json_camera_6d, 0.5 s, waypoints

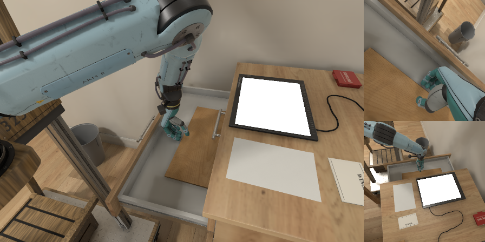R 1 57 857, 62 69 37, -73 36 58, 31, tips 15 24 124, 21 70 125, 4 70 125, -12 70 122, -27 73 109. Camera 1290, -3 -76 -65
{"arm": {"position": [0.001, 0.057, 0.857], "rotation": [-0.268, 0.631, -0.728, -0.734, 0.355, 0.578], "gripper": 0.031, "thumb": [0.015, 0.024, 0.124], "index": [0.021, 0.070, 0.125], "middle": [0.004, 0.070, 0.125], "ring": [-0.012, 0.070, 0.122], "little": [-0.027, 0.073, 0.109]}}

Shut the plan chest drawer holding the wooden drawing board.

{"arm": {"position": [-0.006, 0.051, 0.857], "rotation": [-0.277, 0.629, -0.726, -0.735, 0.348, 0.581], "gripper": 0.030, "thumb": [0.015, 0.025, 0.124], "index": [0.021, 0.069, 0.125], "middle": [0.004, 0.069, 0.125], "ring": [-0.012, 0.070, 0.122], "little": [-0.027, 0.071, 0.110]}}
